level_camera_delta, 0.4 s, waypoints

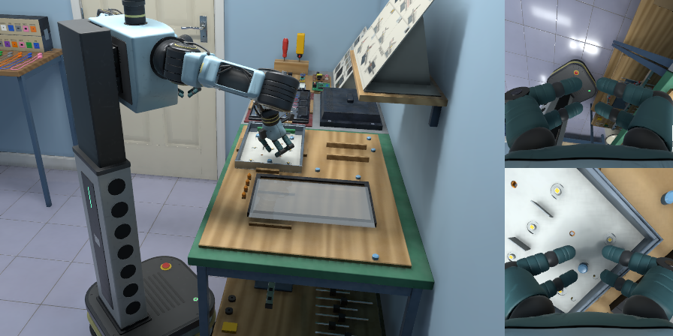R 104 726 1466, 22 96 16, 56 0 -83, 28, tips 19 -22 109, 19 22 109, -19 22 109, -19 -22 109. L -263 664 1848, 0 100 0, 99 0 12, 15, tips 19 16 109, 19 -15 109, -19 -15 109, -19 16 109. Base. Camera 777, 1 47 88, 100 -2 0

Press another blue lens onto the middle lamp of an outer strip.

R606487457496554499499t500500500i500500500m500500500r500500500 L500500500500500500501t500500500i500500500m500500500r500500500 B500500500
